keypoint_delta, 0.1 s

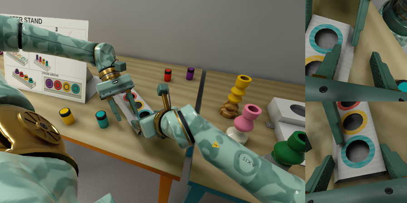R -23 362 327, -44 61 66, 84 3 54, 76. L -84 346 332, 39 70 -60, -84 1 -54, 48. Base. Head 49 41. Camera 393, 0 66 75, 100 0 0

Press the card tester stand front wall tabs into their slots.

R499507500510503506494499496 L500505500 B500500500
